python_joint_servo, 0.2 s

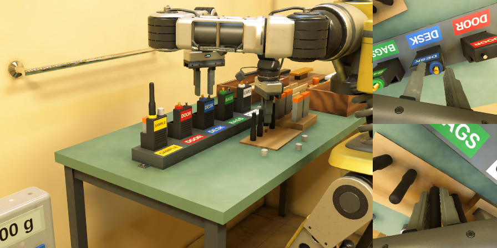R joints 83 30 -102 122 -104 81 -138, 312 -70 852, 0 -1 -100, 80 -61 0, 17. L joints 91 31 -90 103 -89 91 45, 427 94 950, 0 0 -100, 45 89 0, 29. Torso joints 397. Base. Camera -425 1123 1276, 63 -71 -31, -75 -67 0
right.servo_j([1.445, 0.518, -1.776, 2.136, -1.807, 1.412, -2.412])
right.gripper.move(0.017)
left.servo_j([1.585, 0.549, -1.563, 1.789, -1.555, 1.582, 0.777])
left.gripper.move(0.029)
torso.move(0.397)
base.move(0.000, 0.000, 0.000)

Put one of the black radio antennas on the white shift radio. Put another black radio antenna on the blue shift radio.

right.servo_j([1.515, 0.550, -1.710, 2.131, -1.699, 1.459, -2.452])
right.gripper.move(0.000)
left.servo_j([1.626, 0.535, -1.532, 1.845, -1.506, 1.622, 1.014])
